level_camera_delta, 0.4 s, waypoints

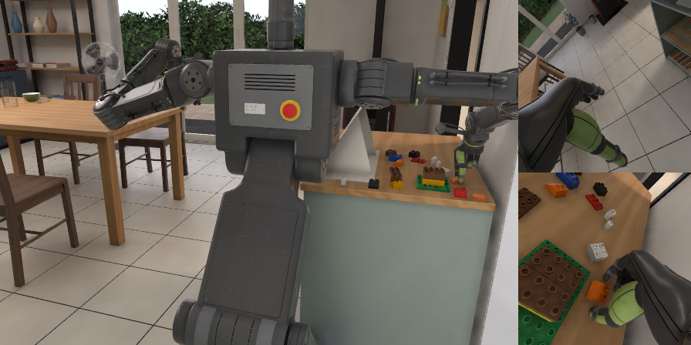R 637 432 1276, -1 100 -1, 27 1 96, 31, tips 15 15 124, 15 79 125, 6 44 74, -10 40 66, -21 39 60. L -251 238 1531, 0 100 0, -32 0 -95, 96, tips 15 12 123, 21 -106 124, 4 -106 125, -13 -107 122, -28 -104 102. Base. Camera 1265, 0 31 95, 100 0 0

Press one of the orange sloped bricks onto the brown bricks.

R501501500501499499490t500510500i500491500m500500500r500500501l500500501 L500500500 B500500500
